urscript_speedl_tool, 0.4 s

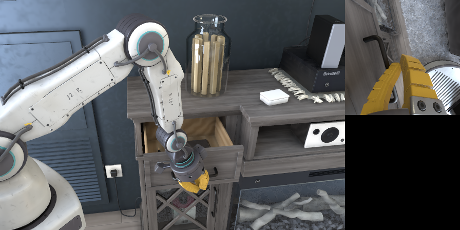R 80 649 637, 35 92 19, 16 14 -98, 0. Camera 694, 0 52 85, 100 1 0

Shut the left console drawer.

speedl(in_tool([-0.005, -0.163, 0.024, 0.10, -0.06, 0.02]), a=5)
rq_move(255)
